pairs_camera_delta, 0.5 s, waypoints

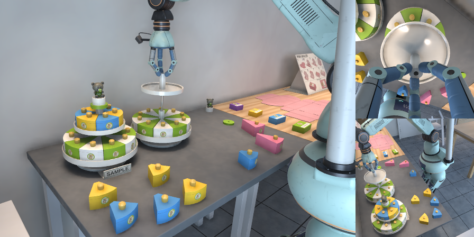R -59 -172 1003, -2 94 34, 74 -22 63, 17, tips 0 -14 145, 14 8 146, -17 9 146. Base. Camera 455, 5 -94 -34

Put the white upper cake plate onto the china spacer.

position x=-1 y=+33 z=+11 grip=-15 thumb thumb_x=+1 thumb_y=+7 thumb_z=-4 index index_x=-22 index_y=-5 index_z=-12 middle middle_x=+24 middle_y=-9 middle_z=-14 | base forward=+0 left=+0 turn_left=+0.0
